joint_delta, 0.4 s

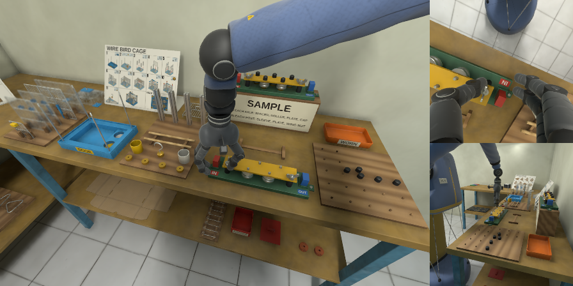R joints 119 3 -106 118 -63 19 89, 531 169 66, 0 1 -100, -42 91 1, 54, tips 0 -41 177, 15 35 178, -15 35 178. Torso joints 581. Camera 134 28 544, 69 27 -67, 36 -93 0

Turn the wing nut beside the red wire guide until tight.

R497472498458501511489495t500506499i500500500m500500500 T501
